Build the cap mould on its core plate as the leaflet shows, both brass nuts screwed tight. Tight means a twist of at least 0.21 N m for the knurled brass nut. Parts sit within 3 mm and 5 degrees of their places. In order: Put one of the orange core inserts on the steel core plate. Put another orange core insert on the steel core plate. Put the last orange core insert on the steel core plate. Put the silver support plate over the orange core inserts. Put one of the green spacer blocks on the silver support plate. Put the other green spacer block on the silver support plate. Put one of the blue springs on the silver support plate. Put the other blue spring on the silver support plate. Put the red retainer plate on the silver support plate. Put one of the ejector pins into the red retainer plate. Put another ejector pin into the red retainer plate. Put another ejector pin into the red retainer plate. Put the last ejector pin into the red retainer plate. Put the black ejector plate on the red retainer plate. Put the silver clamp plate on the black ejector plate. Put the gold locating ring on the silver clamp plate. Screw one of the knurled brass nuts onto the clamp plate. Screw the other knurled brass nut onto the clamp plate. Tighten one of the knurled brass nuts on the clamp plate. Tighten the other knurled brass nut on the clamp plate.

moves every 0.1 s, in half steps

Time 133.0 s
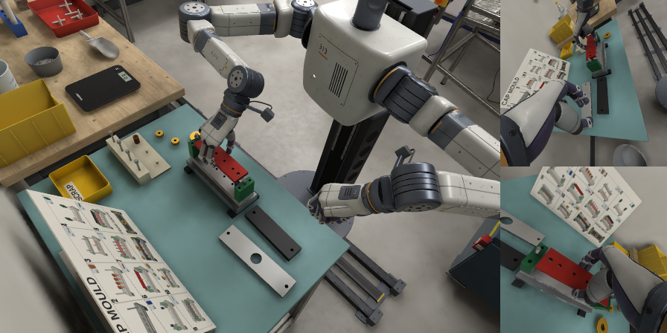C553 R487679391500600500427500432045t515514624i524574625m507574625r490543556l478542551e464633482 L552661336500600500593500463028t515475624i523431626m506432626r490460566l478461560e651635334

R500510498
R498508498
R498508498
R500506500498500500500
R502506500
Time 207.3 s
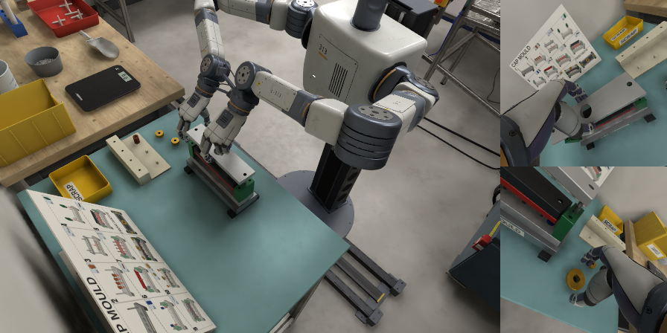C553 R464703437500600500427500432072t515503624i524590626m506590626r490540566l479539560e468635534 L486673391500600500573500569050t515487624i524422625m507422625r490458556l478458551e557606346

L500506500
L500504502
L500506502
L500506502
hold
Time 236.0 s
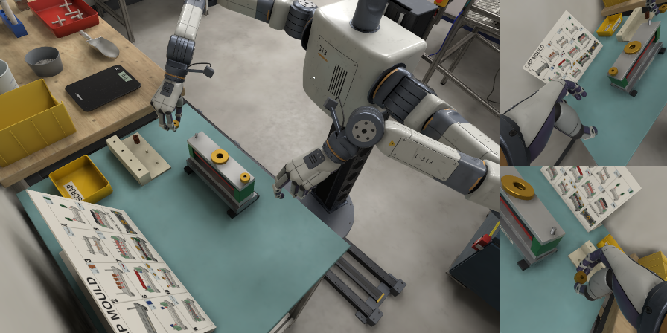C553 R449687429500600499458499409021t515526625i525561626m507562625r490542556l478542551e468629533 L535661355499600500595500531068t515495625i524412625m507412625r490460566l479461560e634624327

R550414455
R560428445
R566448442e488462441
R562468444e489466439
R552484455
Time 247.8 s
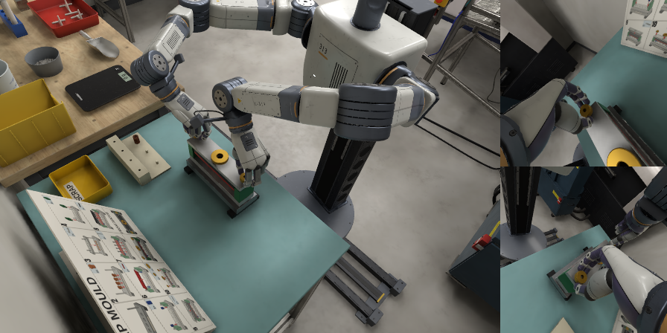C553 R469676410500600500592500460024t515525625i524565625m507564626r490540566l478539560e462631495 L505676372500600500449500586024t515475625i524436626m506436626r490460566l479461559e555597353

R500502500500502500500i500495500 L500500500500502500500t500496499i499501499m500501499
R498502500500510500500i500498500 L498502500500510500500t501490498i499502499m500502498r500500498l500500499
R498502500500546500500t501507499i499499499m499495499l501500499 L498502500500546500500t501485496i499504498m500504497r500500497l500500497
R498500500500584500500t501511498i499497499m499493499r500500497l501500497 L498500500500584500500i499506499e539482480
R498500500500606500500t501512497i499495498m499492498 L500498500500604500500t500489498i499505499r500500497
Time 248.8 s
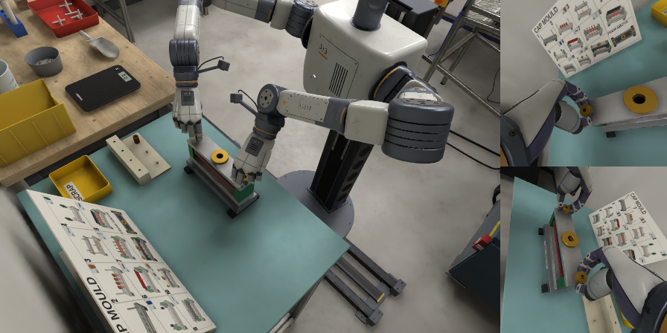C553 R469677410500600501510501400020t514527624i524562625m506562626r490540561l479540555e464620516 L505677372500600500551500586020t515472624i524437625m507437625r490460560l479459554e575596340

R500498500500582500500e512442487 L500500500500582500500
R500498500500584500500r500501497l500500498 L500500500500584500500l500499498
R500500500500590500500 L500500500500588502500t500490498i499505499m499505499r499499498
R500500500500594500500e502472442 L500500502500592502500t499492498i500504499m500503499e567518476
R500498500500586502500r500501499l500501499 L500500500500584500500t500491498m500504499r499499499l500499499
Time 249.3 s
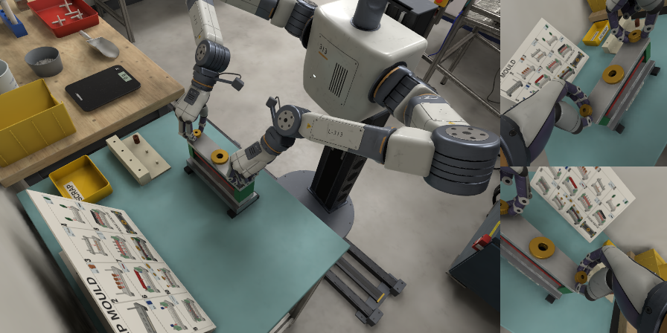C553 R468677410501600500433500425020t514527624i524562625m506562626r490541557l479540552e466610509 L504677372500600500598500520021t515472624i524437625m506437625r490458557l479459551e593601331

R500498500500578502500 L500500500500576500500t500489497i499505498m500505498r500498499
R500500500500572502500e508480431 L500500500500572502500
R500500500502572500500r500501499l500501499 L500500502500572502500t499492498i499504499m500504498e518558476
R502498500502572500500 L500500502500572502500m500504499e507584472
R502500500502572500500 L500500500500572500500e495592475
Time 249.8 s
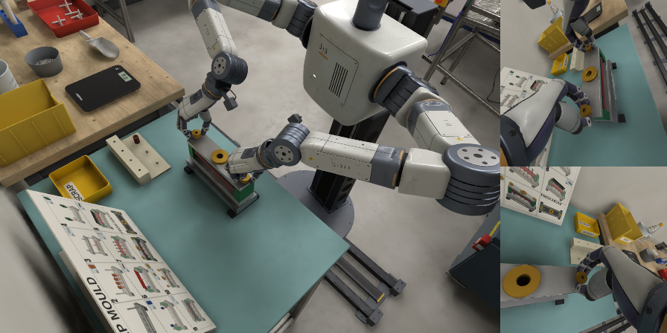C553 R468677411500600499402500481020t514527624i524562625m506562626r490542556l478541551e468606492 L505677372500600500591500458021t515473624i524437625m506437625r490457556l478458551e598611326

R500500500502580500500 L500500500500580500500e478594482
R500500500502594500500 L500500500500592500500t500490498
R502500500502606500500e527496413 L500500500500606500500t500488497i499505499m500505498
R502500500502612500500e532492418 L500500500500612500500
R502498500502594500500 L500500502500594500500i499506498m500506497
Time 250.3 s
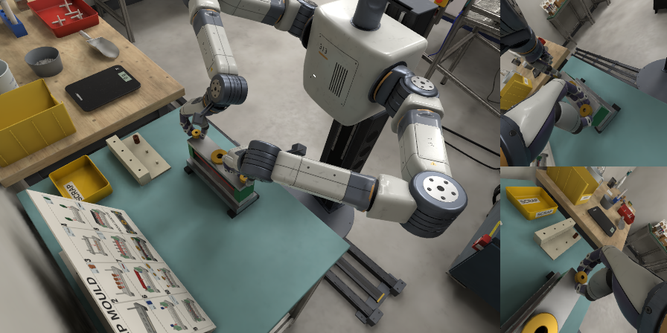C553 R468677411500600499420500559020t514527624i524562625m506562626r490542556l478542551e473605473 L505677372500600500530500405020t515472624i524437625m506437625r490457556l478458551e586627325

R502498500502552500500 L500500502500554500500
Lt500488497
Rt504512497m500492496r499501500
L500500500500500500500
Lt500491498i500503499m500503499
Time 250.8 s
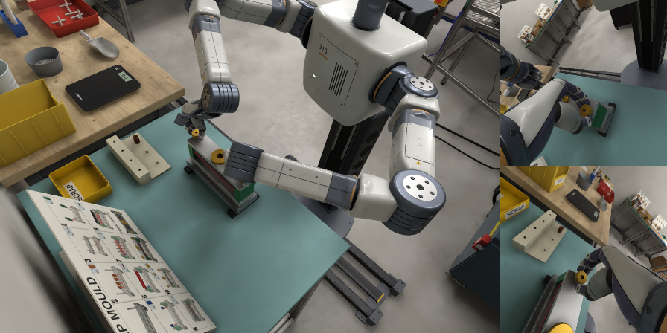C553 R468677411499600500435500576020t514527624i524562625m507562625r490543556l478542551e474606469 L505677373500600500507500400020t515473624i524437625m506437625r490457556l478458551e581629327

hold
Rt503510498i499496499m499493498 Lt500493498i499502499
Rt501504499i500498499m500497499 Lt500497500i499501500m500501500
R500500498500496500500t500499500i500501500m500501500 L500500500500494500500t500501500i500499500m500499500
R500500498500460500500t500497500i500503500m500503500 L500500500500458500500t500503500i500497500m500497500
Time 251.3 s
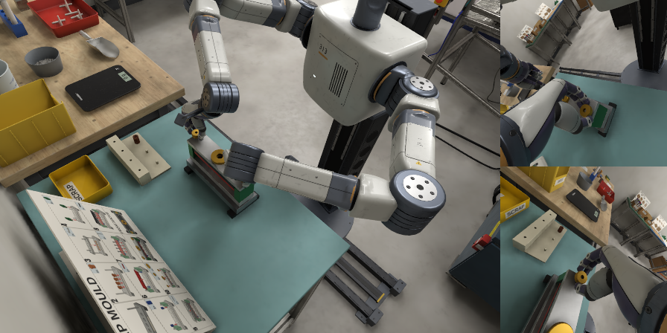C553 R469677411500600500434500575022t514526624i524563625m507563626r489543556l478542551e474606469 L505677373499600500509500400023t515474625i524436625m506437625r490457556l478458551e581629327

R500500498500418500500t500495500i500505500m500505500e489478547 L500500500500418498500t500504500i500495500m500495500
R502498500500398500500t500494500i500507500m500508499r500500503l500499501 L502500500500398500500t500504500
R502498502500398500500t500498500r500498506l501498505 L500498500500398502500t500502500i500497500m500496500r500501502l500501501e570460492
R500500502500404500500t501501500m500503500r500499504l500499504 L500498500500404502500i500498500m500497500r500504504l501502505
R498500500500412500500r501497504l501499506e483498577 L498498500500412500500t500499500i500498500r500501505l500502503
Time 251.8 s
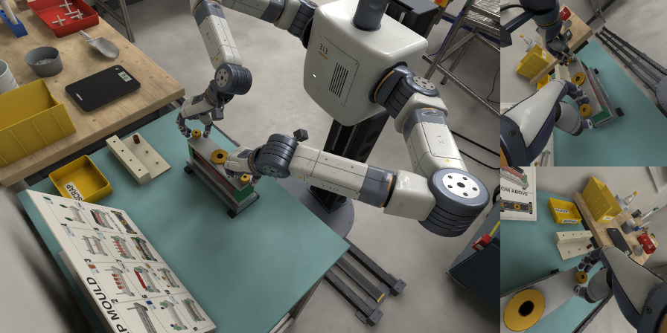C553 R469676410500600500400500506035t514521624i524570625m506572625r490542561l478540554e470603484 L505677372500600500577500436032t515478624i524431625m506431625r490458558l478459552e596622324

R498500500500420500500r500499504 L498500500500418500500r500501503l501502506
R500500500500422498500r500498503l501499504 L500500500500420500500r500499505
R502502500500422498500r500500502l500500502e489516576 L500500500500422500500l501501504e490490502
R500500500500420500500r500500502 L500500500500420500500l500500502
R498500500498418500500 L498500498500416500500r500500502
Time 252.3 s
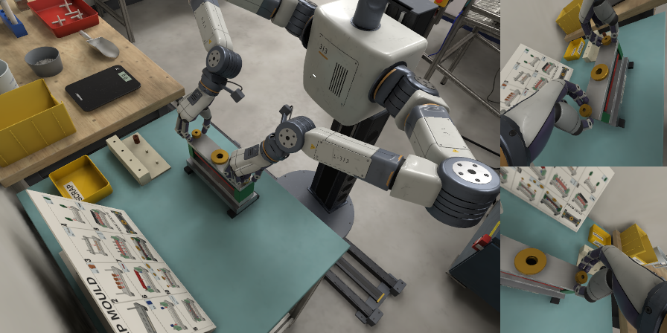C553 R469677410500600501420500440033t515523624i524571625m506571626r490540565l478539559e467605503 L505677372500600500600500500033t515477624i524430625m506430625r490459564l479461559e597616325

R500500500500414498500e497518566 L498498498500410500500l500500501
R498500500500414498500e502508549 L498498500500412500500r500501501
R498500500498418498500 L500500500498416500500r500501501
R500500500498424498500 L500500498498422500500
R500500498500426498500e487554517 L500502498500424498500e425482532
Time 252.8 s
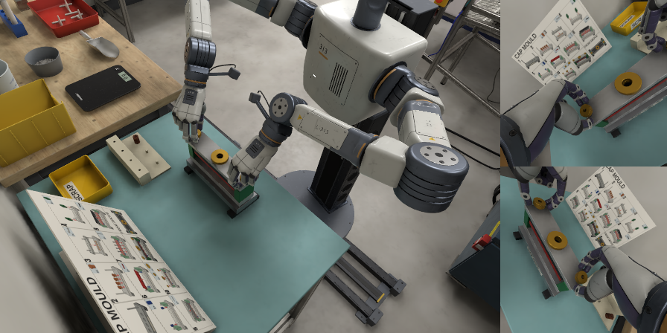C553 R469677410500600500480500402033t515523624i524571625m506571626r490540566l478539559e467610515 L505677372499600500574501567033t515477624i524430625m506430625r490460566l479461560e581612330

R498500498500422500500e480582504 L500502500502422498500
R498502500500418500500e478604492 L500500500500418498500
R498502502500414500500e482606473 L500502500500412498500e425488544
R500502500500400500500 L500502502501400496500e427456562
R502502500500390500500 L502502502502392498500e432436577
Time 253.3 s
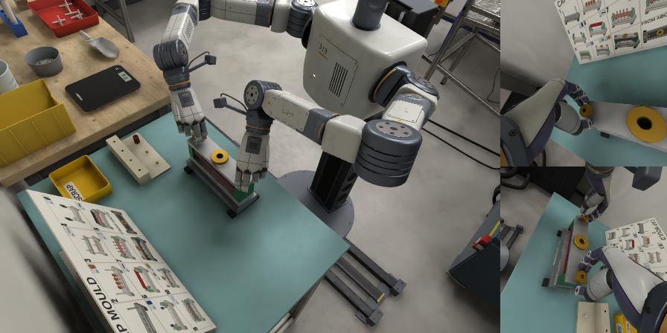C553 R469677411499600501552501415033t515523624i524571625m506571626r490540566l478539559e462632510 L505677372499600501508499600033t515477624i524430625m506430625r490460566l479461560e563606341

R502500500500386500500 L502498500500386498500e441438580
R502498500500404498500 L502496500500404498500e456454564
R502498498500446500500e502512449 L500498500500446498500
hold
hold
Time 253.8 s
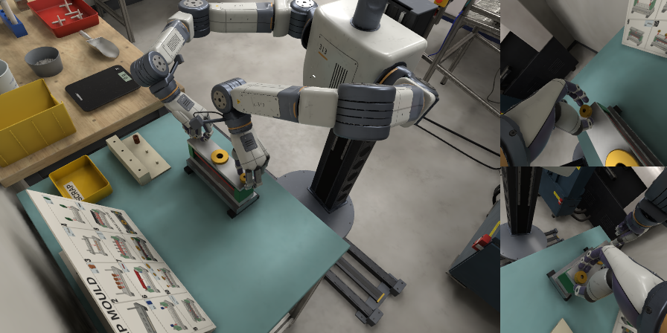C553 R469677410500600499592500462033t515523624i524571625m506571626r490540566l478539559e462636495 L505677372500600500448500585033t515477624i524430625m506430625r490460566l479461560e554597353

hold
Rt500504500i500496500m500495500 Lt500495500i500504500m500505500
R498502500502502500500
Rt500504500i500496500m500494500 L500500500500502500500t500495500i500504500m500505500
R500500500500502500500t500504500i500496500m500494500 Lt500500499i500504500m500505500
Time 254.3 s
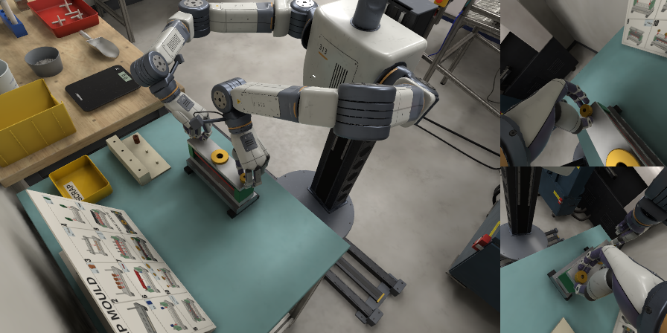C553 R469677411500600500592500461025t515526624i524567625m506566626r490540566l478539559e462636495 L505677372500600500448500586025t515474625i524433625m506434625r490460566l479461560e554597353

Rt500504500i500496500m500494500 L500500500500502500500t500501500i500504500m500505500
R502500500500502500500t500499500i500496500m500499499 Li500504500m500505500
Ri499495500m500500499 L500500500500502500500i500504500m500500499
R500500500500508500500i499495500 L500500500500510500500t500496499i500501500m500502499
R498500500500546500500t500505500i499500500m500498500 L500500500500546500500t501491498i499502499m500504498r500500498l500500498e519486492
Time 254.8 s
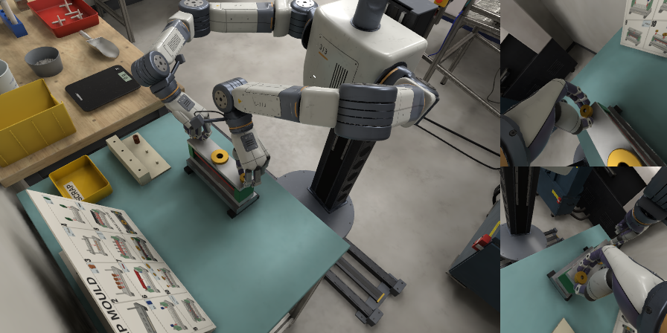C553 R469677410500600500591500459024t515524625i524562626m506564625r490540566l478539559e462636495 L505677372500600500451500587023t515475625i524437626m506437625r490460566l479461560e555597353

R498500500500586500500t501510498i499498499m500496499r500500499l501500499 L498500500500584500500t501490498i499503499m500505499r500500497l501500497
R498500500498606500500t501514497i499496498m500494498r500500497l501500497 L498498500500606502500e556480466
R498500500498608500500t502514496i499493497m499493497e506466580 L500500500500608502500t500489498i499504499m500506498r500500497l501499497
R500500498498604500500r500500497 L500500500500602500500t500489497i499506498m500507497r500500497e570494455
R500500500498594500500t502512497i499493498r500500497l501500498 L500500500500594500500t500488497l500500498
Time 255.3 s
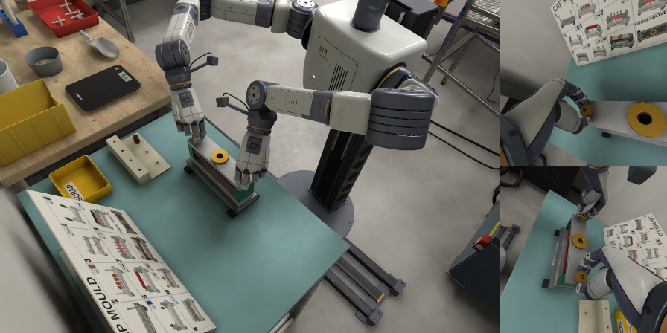C553 R469677410500600501531501405020t515527624i524563625m506563625r490540563l479539557e463630514 L505677372500600500532500595021t516473624i523437625m506437625r490460562l479460556e568594345

R500500500498588500500l501501498 L498500500500588500500r500500497l500500498
R500500500500586498500r500500497l500500498e505460505 L500500500500584500500l500500498e575516456
R500500500500586498500r500500497l500500498e505454487 L500500502500584500500t499490498i499504499m500506498r500499497l500499498
R500500500500588500500 L500500502500586502500t499493498i500503499m500505498l500499498
R500500500500594500500r500501498l500501498 L500500502502592502500t499491498i500504499e577528466
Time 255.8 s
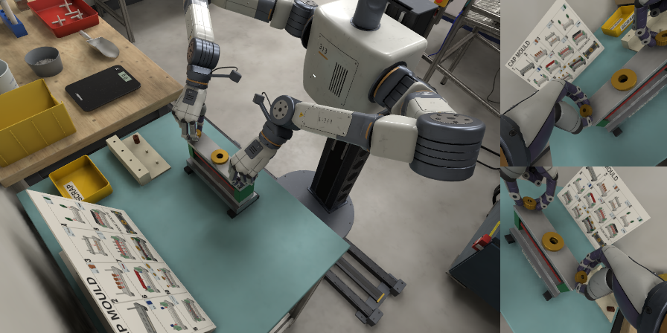C553 R469677410500600500456500410020t515527624i524563625m506563625r490540559l479540553e464619514 L504677372500600500589500546021t515473624i523437625m506437625r490459558l479460553e586598334

R500500500500594500500 L502500500500592500500t500489497i499505498m500507497r499499499e565514478
R500500500500586500500 L502500502500584500500r499499499l500499499
R500500500502578502500r500501499l500501499 L500500502500576500500i499506498
R500500500502572500500e506484429 L500500500502570502500m499508497r500499499e522550477
R500500500502572500500 L500500500502572502500t501489497e514578470
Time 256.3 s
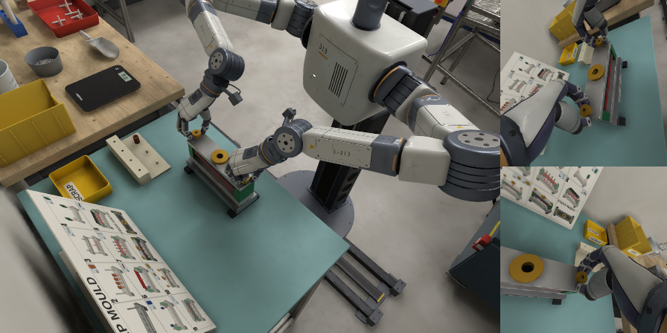C553 R469677410500600499407500462020t514527624i524562625m506563625r490541557l478541552e464615499 L504677372500600500597500476021t514473624i524437625m506437625r490458557l478458551e597605328

R500500500502572500500r499501499 L500500500500572500500t501490498i499504499m500506498r500498499e504594471
R500500500502574500500 L500500502500574500500t501493498i499503499m500505498e489594478
R500500500502586500500e518490421 L500500502500584500500e470598484
R502500502502598500500t502513497r500501499e533460414 L502500500500598500500t500492498
R502500502504608499500e552432408 L502500500500610500500t500491498
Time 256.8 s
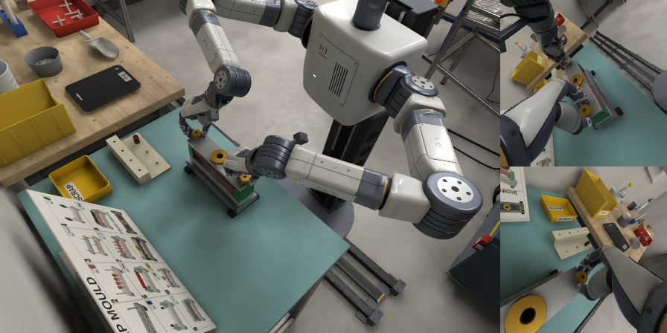C553 R468677411500600499405500532020t514527624i524562625m506562625r490542556l478542551e468611480 L505677372500600500558500418021t515473624i523437625m506437625r490457556l478458551e593627324

R502500500502610500500e554442415 L502500500500610500500t500490498i500504499m500506498
R502498500502580500500 L500500502500578500500t500489498i499505499m500507498
R502500500502536498500 L500500502500534500500t500491498m500506498
L500498502500508500500t500492498i499503499m500505498
Rt503511498i499495499l500500499 Li500503499
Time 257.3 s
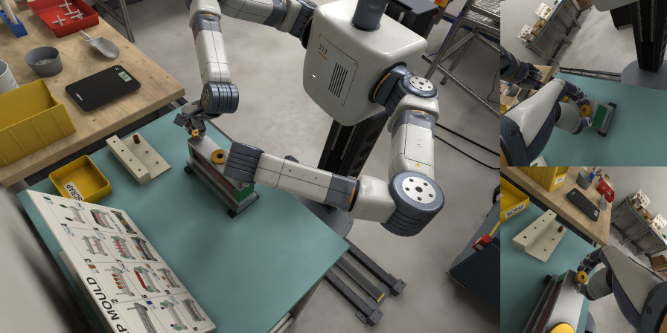C553 R468677411500600500436500577020t514527624i524562625m506563625r490543556l478542551e475604468 L505677373500600500507500400021t515474624i523437625m506438625r490457556l478458551e581630327

R502500500t503509498i499496499m500495498
Rt501505499i499497499m500497499 Lt500495499i500502500m500502499
R500500500500498500500t500501500i500499500m500499500l500500501 L502500500t500499500i499500500m500501500
R500500500500482500500t499498500i500501500m500502500 L502500500500482500500t500502500i499498500m500498500
R500500500500442500500t499496500i500503500m500504500e494482530 L500500498500442500500t500504500i500496500m500496500
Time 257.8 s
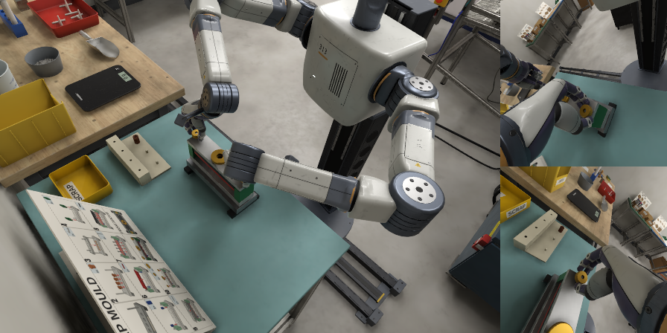C553 R468677411500600500432500573023t514526625i524563626m506564625r490543556l478542551e475604469 L505677373500600500511500401023t515475624i523436625m506437626r490457556l478458551e582630326

R500500500500408500500t500495500i500507500m500507500r500499502l501500501 L500500498500408500500t500505500i500495500m500495500
R502498500500396500500i500507500m500507500l500500501 L502498500500396500500t500503500
R502498502500402500500t501499500m500504500r500498506l501498504e483488575 L500498502500400500500t500501500i500497500m500496500r500501501l500500501e564462493
R500500500498408500500m501501500r500499504l501497504 L498498500500406502500t500499500m500496500r500502503
R498500500498414500500l501498505 L498500500500414502500i500498500m500497500r500504505l501502505
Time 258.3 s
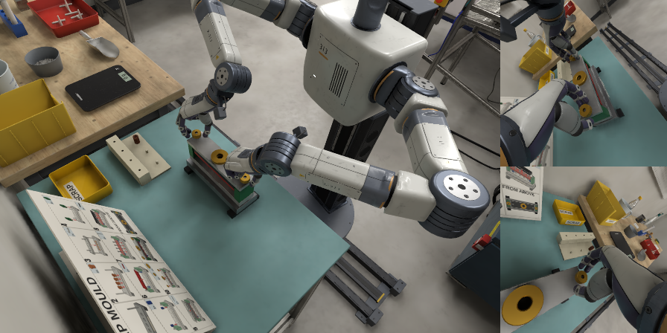C553 R469677410500600500400500500034t515522625i524571626m506571625r490541561l478540555e471600485 L505677372500600500581500441033t515479624i523431625m506430625r490458557l478458552e597623324

R500500500500418500500r500500502l501500504e484508579 L500500500500418502500t500499500r500502506l500501503
R500498500500418500500r500500502l500501503 L500500500500418500500t500499500l501502505e496454509
R500500500500420500500r500500502l500500502 L500498500500418500500r500501503l500501504
R498500500498418498500r500500502 L498500500500414500500r500500502l501501504
R498502500500416498500r500500502e494522569 L498502498500412500500i501500500r500500502e448476515
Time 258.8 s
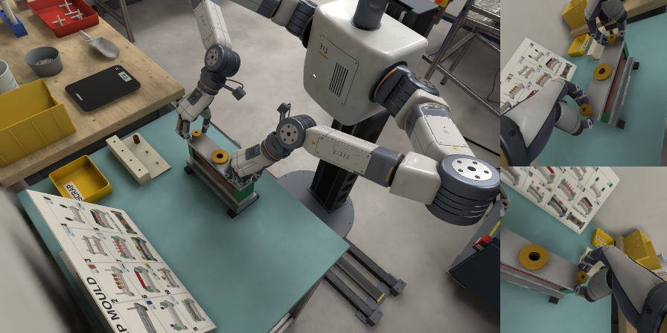C553 R469677410500600501425500434034t515522625i524571626m507571625r490541564l478539559e468604504 L505677372500600500600500509033t515477624i523430625m506429626r490461564l478461558e596615325

R498500500500412498500r500500502e502510557 L498500498500410500500
R500500500500416500500 L500498498500414500500r500500502
R498498500498422498500 L500500500500420500500
R498500498498426498500 L500500500500424498500e425480532
R498500498498426498500e480574512 L500502500499424496500
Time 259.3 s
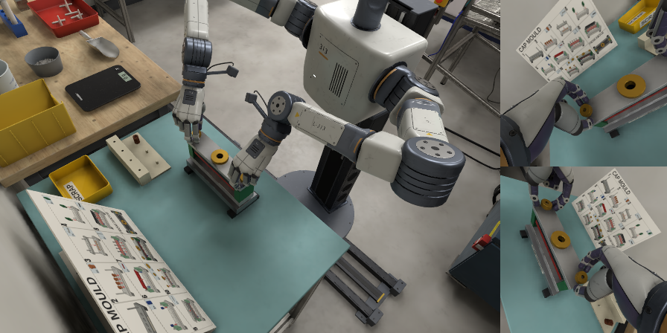C553 R469677410500600500488500401034t515522625i524571626m507571625r490541566l478539559e467610515 L505677372499600501569501573033t515477624i524430625m506429626r490460566l479461560e579609332

R500502498500422500500e476600501 L500500498500420498500
R500502502500416500500e478610482 L500502500500416498500
R500502500500406500500e483598459 L500502500502406498500e427484550
R500502500500394500500 L502502502502394498500e430456566
R500502500500386500500 L502500500500388498500e436444576
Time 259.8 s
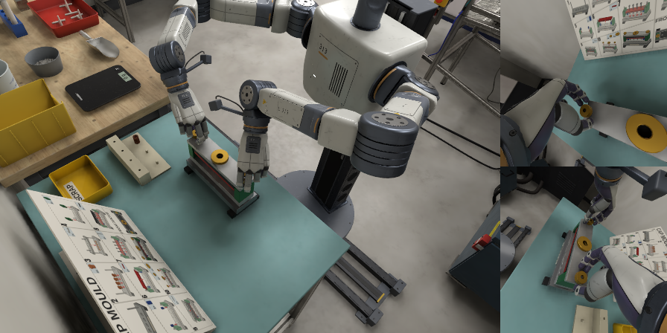C553 R469677410500600500561500421034t515522625i524571626m507571625r490541566l478539559e462633508 L505677372499600501497499600033t515477624i524430625m506429626r490460566l479461560e561604343

R502500500500392500500 L502498502500392498500e448448574
R502498500500430500500 L500498502502430498500e469468549
L500498500
R500500500502494502500 L502500500500496500500
L500498500500500500500
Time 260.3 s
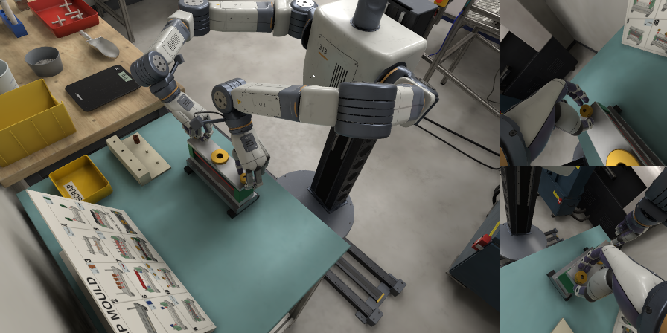C553 R469677410500600500592500462034t515522625i524571626m507571625r490541566l478539559e462635495 L505677372499600500448500585033t515477624i524430625m506429626r490460566l479461560e555596354

hold
hold
hold
Rt500506500i500494500m500495500 Lt500495500i500504500m500505500
R500500500500502500500
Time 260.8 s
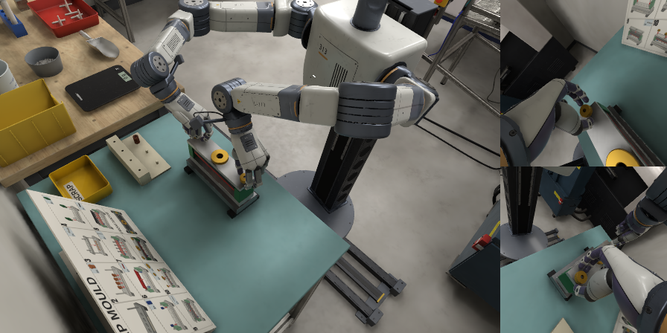C553 R469677410500600500592500462032t515523625i524570626m507570625r490541566l478539559e462635495 L505677372500600500448500585032t515477624i524430625m506430626r490460566l479461560e555597354

Rt500506500i500494500m500495500 L502500500500502500500t500495500i500504500m500505500
R500500500500502500500t500500499i500494500m500495500 Lt500501500i500504500m500506500
Rt500499500i500494500m500495500 L500500500500502500500t500501500i500504500m500505500
R502500500500502500500i500499500m500495500 Li500504501m500506500
Rt501506499i499498499m500499499 L500500500500502500500i500505500m500500499
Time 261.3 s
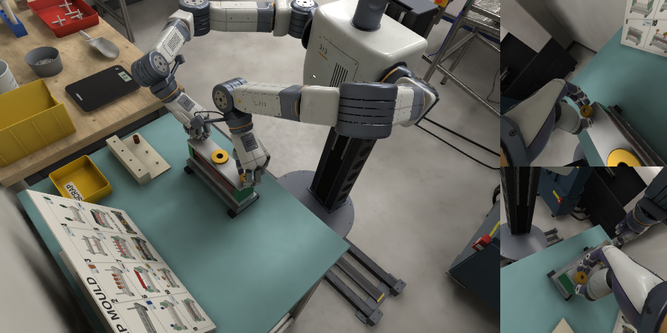C553 R469677410500600500592500460024t515524625i524563626m507563626r490541566l478539559e462635495 L505677372500600500449500586024t515476625i524436626m506437626r490460566l479461560e555596354

R498500502500508500500t501513497i499497498m500499498r500500498l501500498 L500502500500510500500i499506500
R498500500500546500500t501515496i499495498m499497498r500500497 L498502500500546500500t500494499i499502499m500503499
R498500500500586500500t501511498m499497499l501501497 L498500500500584500500t500489497i499504498m500506498r500499498l500500498
R500500500500606500500r500500497e502482589 L500498502500606500500t501488497i499504498m500507498r500500497l501500497e553480469
R500500500498606500500t502510498i499494498m500495498r500500497l501500498 L500498502500608502500t500487497i499506498m500507497
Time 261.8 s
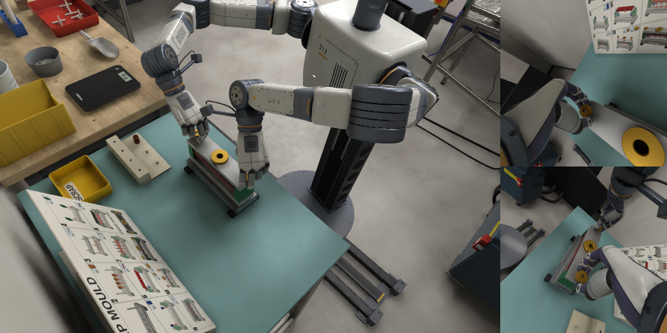C553 R469677410500600501562501422021t514528624i524564625m506564625r490541562l479540556e462633507 L505677372500600500495500600021t516473624i524438626m506438625r490460564l479461558e561595349

R500500498498600500500t503511497i499493498l500500498e509450565 L500498500500600502500i499507498m500508497r500500497l501499497
R500500500498592500500t503513497m500494498r500500497l500500498 L500500500500592502500r500500497
R500498500500588500500l500500498 L500498500498586500500l500500498e571508457
R500500500500584500500r500501497l500501498 L500498502500584500500t498488497r500500497l500500498
R500500500500584500500t502513497i498493498l500501498e500488492 L500498502500584500500e575518460
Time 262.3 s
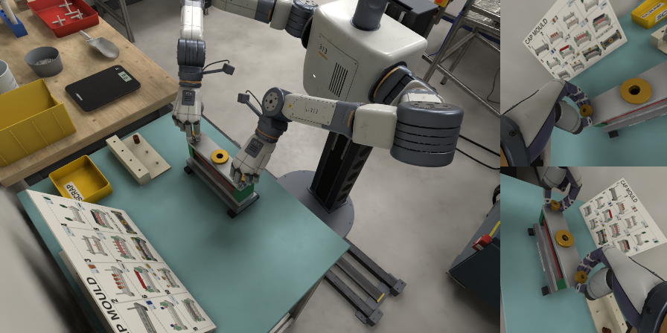C553 R469677410500600501487500401021t515528624i524563625m506563625r490541559l479540553e464622516 L504677372500600500570500572020t516473624i524438625m506438626r490460560l479460554e578596338

R500500500500590500500 L500500502502588502500r500499497l500499498
R500500500500596500500r500501498l500501498 L502500502502594502500e579526465
R500500500500596500500 L502500502502594502500e569514478
R500500500500586500500 L502500500500584502500r500499498l500499498
R500500500500576502500 L502500500500574500500
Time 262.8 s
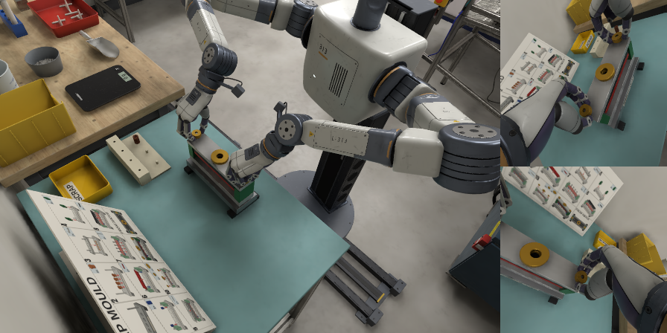C553 R469677411500600500420500440021t514528624i524563625m506563625r490542556l478541551e463619506 L504677372500600499600500501020t515473624i524438626m506438626r490459557l479459552e595600331

R500500500502570502500 L500500500502570500500e524546477
R500500500502572500500 L500498500502570500500m500509496r499498499e516578468
R500500500502572500500 L502498500502570502500t500490498i499506498m500508497e508598468
R500500500502574500500m500495498r499501500 L500500500502572502500t500492498i499505498m500507497e493592477
R500500500502584500500e523470422 L500500500500582500500t500490498m500508497e474594483
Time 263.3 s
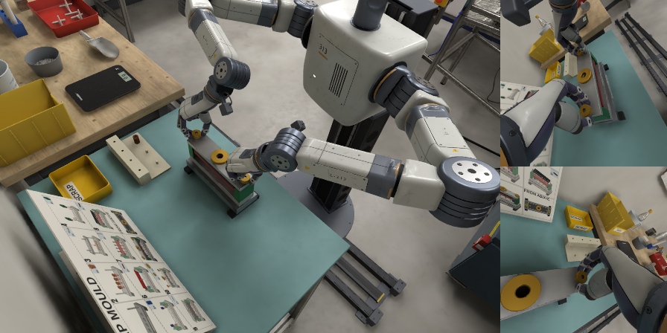C553 R469677411500600500400500497021t514527624i524563625m506563625r490542556l478541551e464618489 L504677373500600500582500443020t515473624i524438625m506438626r490457556l478459551e597618324

R502500500502598500500e539436410 L502500500500598500500t499490498
R502500500502606500500e553418409 L502500500502608500500t499491498i499504499m500507497e432558506
R500500500502610500500e549446419 L502500500502610500500t499490498i499505499
R500500500500582500500 L502500500500582500500t499489497i499506498m499509496
R500500500502542500500 L500498500500542500500
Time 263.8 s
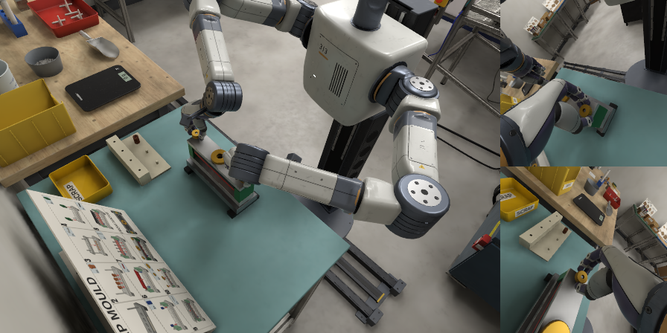C553 R469677411499600500432500573021t514527624i524563625m506563625r490543556l478541551e474605470 L505677373500600501512501401020t515473624i524438625m506438626r490457556l478459551e582631326

Lt500488497
Lt500491498i499504499m500507497
Rt502510497i499495499m500496498 Lt500492498
Rt501506498i500497499m500498499 Lt500495499i499502500m500505499
Rt500501500i500499500m500499500 L500500500t500499500i500501500m500501500
R500500500500486500500t500499500i500501500m500501500 L500500500498486500500t500501500i500499500m500499500
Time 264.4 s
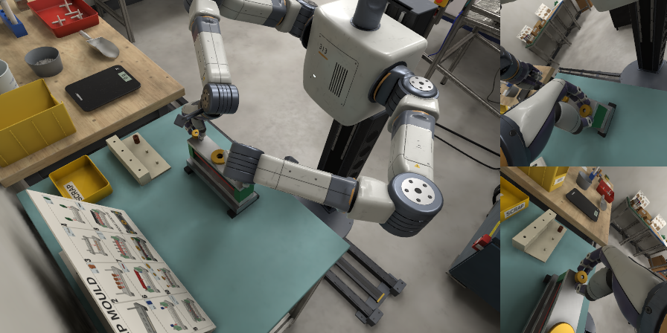C553 R469677411500600500435499576022t514527624i524564625m506564625r490543556l478541551e474606469 L505677373500600501507501400021t516474625i524438626m506438626r490457556l478459551e581631327

R500500500500446500500t500497500i500504500m500504500 L500500500498446500500t500503500i500497500m500496500
R500500500500410498500t500495500i500506500m500507500r500500501l500500501e487478556 L500500500500408500500t500506499i500493499m500492499r500500501l500500501e574480483
R502498500500394500500t501495500i500506500r500500503l500499504 L502500500502394500500i500492499m500491499r500502504l500501503
R502498500498398500500t501498500r500499503l501497504 L500498500500398502500t500501500i500494500m500495500r500501503l501503504e566456493
R500500500498408500500t501501500r500498507l500499504 L498498500500406502500i499498500r500502506l501502505
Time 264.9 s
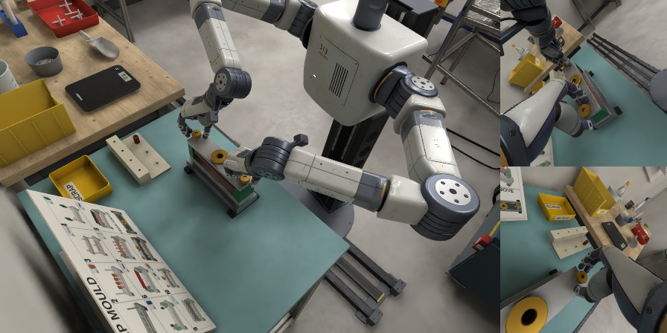C553 R469677410500600500401500517034t514521624i524570625m506571625r490542558l478540554e471602482 L505677372500600500569500428036t515480624i524429625m506428625r490459559l478460553e595626323

R498500500500414500500r500499504l500500502e483500577 L498498500500414502500r500501505l500501503
R500500500500418500500r500500504l501500502 L500502500500418500500r500500504l500500502
R500500500500418500500r500500502l501500502 L500500500500418500500t499499500r500500502l500500502e498458509
R500500500500420498500r500500502e489516578 L500500500500418500500i500500501r500500502
R500500500500418498500r500500502l500500502 L498498500500416500500r500500502l501500502
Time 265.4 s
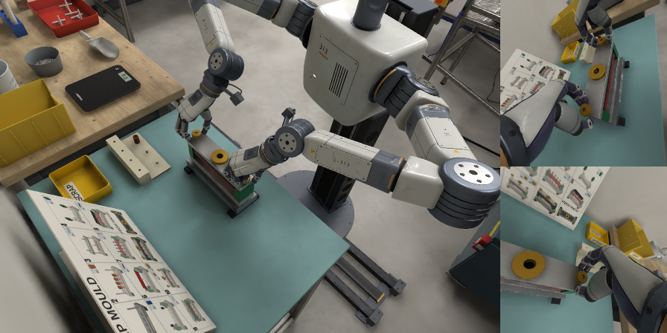C553 R469677410500600501416500446033t515523624i524571625m506571625r490541564l478540557e468605501 L505677372500600500600500493034t515478624i523429625m506429626r490459564l478461558e597616325

R500500500498416498500 L498500500500412500500r500500502l501500502e450474514
R500502500498412498500r500499501e500512561 L498500498500410500500
R498500500500416498500r500499501l501500501 L500500498500414500500
R498498500498422500500 L500500500500420500500
R500500498498426498500 L502502500500424498500e425480532
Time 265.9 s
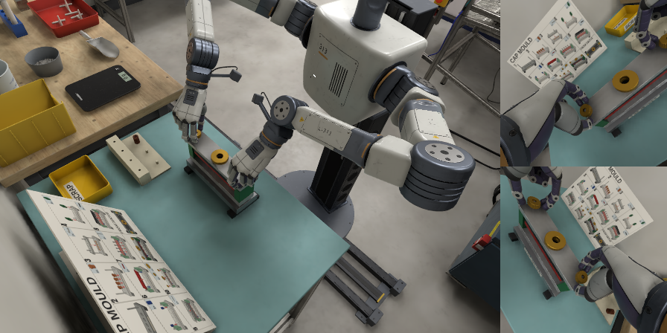C553 R469677411500600501474501404033t515523624i524571625m506571625r490540566l479539559e467609514 L505677372499600501579501562033t515477624i523429626m506429626r490459566l479461560e583610330

R498500498500424498500e482570512 L500502500500422498500
R498500498500422500500e478598501 L500500500500420498500
R498502502500418500500e479610488 L500502500500418498500
R500502502500406500500e484600460 L500502500501406496500e426486548
R500502500500392500500 L502500500501394496500e427466564
